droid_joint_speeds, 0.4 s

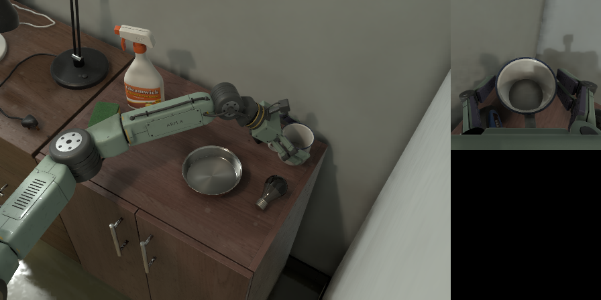R joints -57 88 78 58 -97 -48 -161, 1000 266 59, 77 -20 -60, -25 -97 1, 106. Torso joints 546. Camera 543 -423 1055, 21 57 -80, 96 -28 5

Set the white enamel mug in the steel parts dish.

[0.04, -0.01, 0.00, -0.05, 0.00, 0.01, 0.03, 0.12, 0.000]
